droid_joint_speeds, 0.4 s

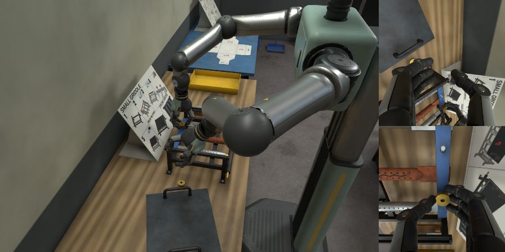R joints 82 10 -102 71 -75 -4 146, 567 -43 111, 0 -1 -100, 100 9 0, 24, tips 0 -20 144, 23 14 145, 0 22 147, -23 16 145. L joints 97 59 -122 131 -47 -48 -44, 515 251 195, 62 0 -79, 78 -18 61, 36, tips 0 28 145, 23 -25 147, 0 -26 147, -23 -26 147. Torso joints 822. Base. Camera 286 985 933, 18 -76 -62, -97 -23 -1

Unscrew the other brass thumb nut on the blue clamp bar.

[0.08, -0.01, -0.16, 0.03, 0.12, 0.12, -0.85, 0.94, 0.000, 0.007, -0.002, 0.000, -0.007, 0.000, 0.000, -0.010, -0.002, 0.000, -0.002, 0.001, -0.01, 0.00, 0.00, -0.01, 0.02, 0.00, -0.02, 0.71, 0.000, 0.000, 0.000, 0.000, 0.000, 0.000, 0.000, 0.000, 0.000, 0.000, 0.000, 0.000, 0.003, -0.001, 0.000, -0.001]
